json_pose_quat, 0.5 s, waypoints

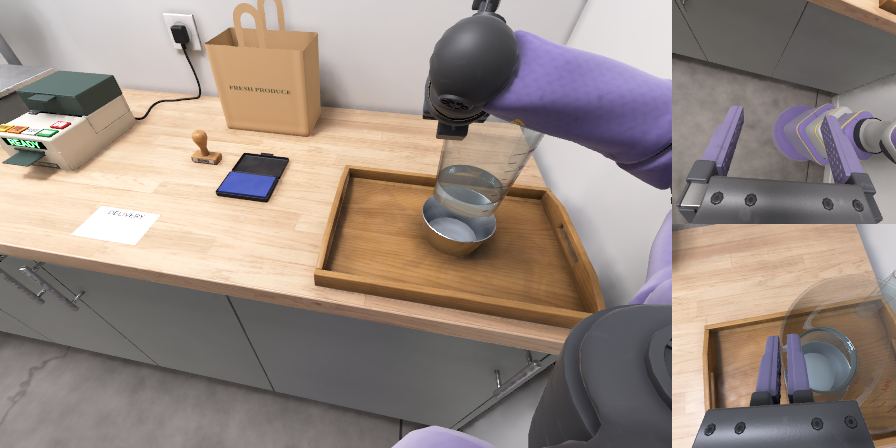R 340 -392 212, 46 -64 -61, -77 -63 8, 5. L 245 303 188, 47 -56 -68, -65 -75 16, 68. Camera 103 -45 408, 57 -39 -72, -56 -83 0
{"right": {"position": [0.340, -0.392, 0.212], "rotation": [0.220, 0.819, -0.368, 0.383], "gripper": 0.005}, "left": {"position": [0.245, 0.303, 0.188], "rotation": [0.205, 0.870, -0.292, 0.341], "gripper": 0.068}}

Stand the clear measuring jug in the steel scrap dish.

{"right": {"position": [0.327, -0.372, 0.212], "rotation": [0.223, 0.819, -0.366, 0.381], "gripper": 0.000}, "left": {"rotation": [0.206, 0.869, -0.292, 0.342]}}
